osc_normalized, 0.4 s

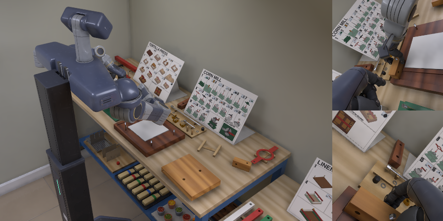R 527 198 61, 2 5 -100, 100 3 2, 26, tips 16 26 124, 23 67 125, 7 66 125, -10 42 56, -22 42 51. L 393 371 207, 0 0 -100, -71 71 0, 71, tips 15 13 123, 15 -103 125, 6 -44 74, -10 -40 66, -22 -39 60. Base. Camera -480 -1157 1172, 52 65 -54, 78 -62 1

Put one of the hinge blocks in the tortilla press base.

[-0.002, 0.002, -0.013, -0.011, -0.003, 0.002, 0.78, 0.000, 0.000, 0.000, 0.007, 0.004, -0.005, 0.000, 0.000, 0.000, 0.000, 0.000, 0.000, 0.000, 0.000, 0.000, 0.000, 0.000, 0.000, 0.000, 0.000, 0.000, -0.48, 0.000, 0.000, 0.000, 0.000, 0.000, 0.000, 0.000, 0.000, 0.000, 0.000, 0.000, 0.000, 0.000, 0.000, 0.000, 0.000, 0.000, 0.000]
